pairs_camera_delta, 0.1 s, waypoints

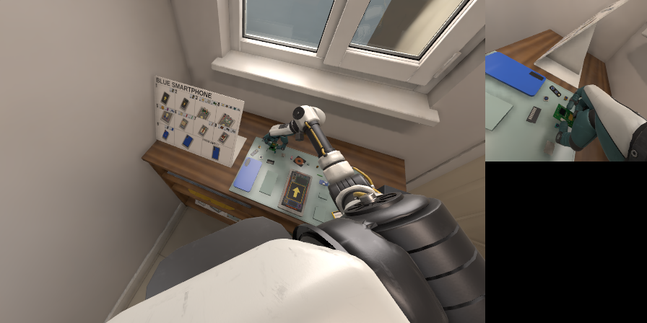R 143 -67 822, -10 64 76, -90 -38 20, 14, tips 17 26 107, 17 67 108, 6 43 69, -10 41 61, -21 40 56. Base. Camera 708, 0 -53 -85

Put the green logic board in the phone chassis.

position x=+8 y=+10 z=-7 rotation rx=+0.0 ry=+3.4 rz=+5.4 grip=-1 thumb thumb_x=+0 thumb_y=+1 thumb_z=-1 index index_x=+0 index_y=-1 index_z=-1 middle middle_x=+0 middle_y=+0 middle_z=+1 ring ring_x=+0 ring_y=+0 ring_z=+0 little little_x=+0 little_y=+0 little_z=+0 | base forward=+0 left=+0 turn_left=+0.0
